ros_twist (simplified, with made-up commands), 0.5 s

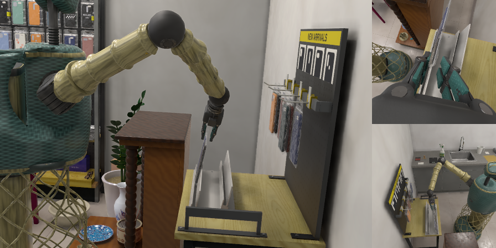R 703 -140 266, 3 52 -86, 93 -34 -17, 26. Base. Camera 96 -1779 717, 28 93 -23, 96 -28 5

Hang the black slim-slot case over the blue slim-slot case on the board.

twist: {linear: {x: 0.009, y: 0.025, z: -0.044}, angular: {x: 0.01, y: 0.01, z: 0.00}}
gripper: {position: 0.026}
cmd_vel: {linear: {x: 0.000, y: 0.000}, angular: {z: 0.000}}
